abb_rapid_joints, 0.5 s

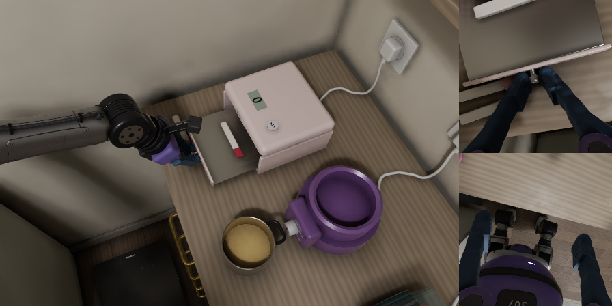R joints 96 9 -83 89 96 -98 81, 445 19 203, 0 0 -100, 0 -100 0, 100. L joints 103 90 -125 83 99 -40 -11, 461 651 18, 48 0 -88, 1 -100 0, 12. Torso joints 171. Camera 393 274 698, 19 45 -87, 93 -38 1
T_ROB_R: MoveAbsJ [96.2,8.8,-83.1,89.3,96.2,-97.9,81.3], vmax, fine, tool0;
T_ROB_R: g_MoveTo 100.0;
T_ROB_L: MoveAbsJ [103.4,89.9,-125.5,82.7,98.5,-39.8,-10.8], vmax, fine, tool0;
T_ROB_L: g_MoveTo 12.5;
Set_torso [170.5];

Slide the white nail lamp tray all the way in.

T_ROB_R: MoveAbsJ [96.2,8.8,-83.1,89.4,96.2,-97.9,81.3], vmax, fine, tool0;
T_ROB_L: MoveAbsJ [103.4,91.7,-124.8,82.9,98.8,-40.5,-12.7], vmax, fine, tool0;
T_ROB_L: g_MoveTo 10.7;
